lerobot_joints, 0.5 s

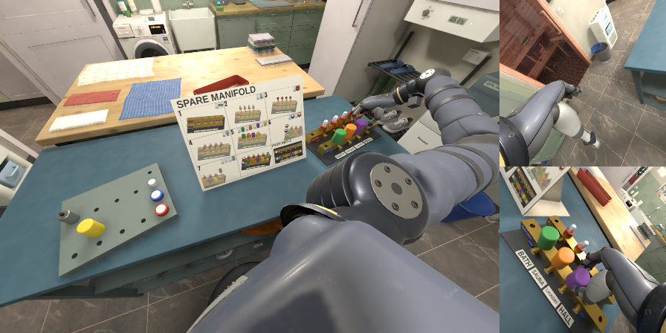R joints 107 120 -97 60 113 -79 -71, 171 -769 89, 0 0 -100, 99 14 0, 30, tips 16 24 124, 25 69 125, 6 68 125, -10 43 56, -22 42 51. L joints 58 134 -56 123 96 -53 30, 297 557 239, 0 0 -100, -88 -48 0, 96, tips 15 12 123, 21 -106 124, 4 -106 125, -12 -107 122, -28 -104 102. Torso joints 681. Base. Head -45 52. Camera 103 -53 525, 43 -43 -79, -71 -70 0
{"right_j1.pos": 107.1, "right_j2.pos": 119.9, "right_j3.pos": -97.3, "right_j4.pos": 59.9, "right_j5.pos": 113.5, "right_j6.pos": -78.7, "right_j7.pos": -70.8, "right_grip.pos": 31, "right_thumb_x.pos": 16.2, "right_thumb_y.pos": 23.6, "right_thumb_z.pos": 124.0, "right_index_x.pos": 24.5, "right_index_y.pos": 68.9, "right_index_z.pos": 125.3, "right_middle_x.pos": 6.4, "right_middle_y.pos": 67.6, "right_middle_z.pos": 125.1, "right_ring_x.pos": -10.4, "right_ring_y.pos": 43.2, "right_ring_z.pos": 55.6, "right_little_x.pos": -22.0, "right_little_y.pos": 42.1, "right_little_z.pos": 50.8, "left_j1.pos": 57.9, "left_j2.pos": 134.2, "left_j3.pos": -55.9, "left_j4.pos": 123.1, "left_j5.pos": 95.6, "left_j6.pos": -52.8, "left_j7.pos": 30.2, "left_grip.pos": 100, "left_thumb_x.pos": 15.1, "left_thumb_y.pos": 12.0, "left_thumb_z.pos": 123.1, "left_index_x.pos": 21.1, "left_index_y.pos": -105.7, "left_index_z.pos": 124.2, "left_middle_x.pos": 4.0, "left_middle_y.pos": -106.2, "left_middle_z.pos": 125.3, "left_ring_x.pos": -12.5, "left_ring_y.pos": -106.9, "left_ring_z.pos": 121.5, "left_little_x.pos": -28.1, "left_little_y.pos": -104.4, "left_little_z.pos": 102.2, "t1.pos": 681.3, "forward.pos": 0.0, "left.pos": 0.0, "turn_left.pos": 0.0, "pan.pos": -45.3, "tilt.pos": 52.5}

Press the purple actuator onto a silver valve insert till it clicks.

{"right_j1.pos": 108.1, "right_j2.pos": 119.9, "right_j3.pos": -99.1, "right_j4.pos": 59.2, "right_j5.pos": 113.8, "right_j6.pos": -78.0, "right_j7.pos": -71.7, "right_grip.pos": 15, "right_thumb_x.pos": 21.1, "right_thumb_y.pos": 62.6, "right_thumb_z.pos": 107.0, "right_index_x.pos": 21.1, "right_index_y.pos": 46.9, "right_index_z.pos": 117.3, "right_middle_x.pos": 4.9, "right_middle_y.pos": 48.9, "right_middle_z.pos": 116.1, "right_ring_x.pos": -10.2, "right_ring_y.pos": 42.6, "right_ring_z.pos": 55.8, "right_little_x.pos": -21.6, "right_little_y.pos": 42.0, "right_little_z.pos": 50.8, "left_j1.pos": 57.8, "left_j2.pos": 134.2, "left_j3.pos": -55.6, "left_j4.pos": 123.3, "left_j5.pos": 95.5, "left_j6.pos": -52.9, "left_j7.pos": 30.5, "left_grip.pos": 100, "left_thumb_x.pos": 15.1, "left_thumb_y.pos": 12.0, "left_thumb_z.pos": 123.1, "left_index_x.pos": 21.1, "left_index_y.pos": -105.7, "left_index_z.pos": 124.2, "left_middle_x.pos": 4.0, "left_middle_y.pos": -106.2, "left_middle_z.pos": 125.3, "left_ring_x.pos": -12.5, "left_ring_y.pos": -106.9, "left_ring_z.pos": 121.5, "left_little_x.pos": -28.1, "left_little_y.pos": -104.4, "left_little_z.pos": 102.2, "t1.pos": 681.2, "forward.pos": 0.0, "left.pos": 0.0, "turn_left.pos": 0.0, "pan.pos": -45.3, "tilt.pos": 52.5}
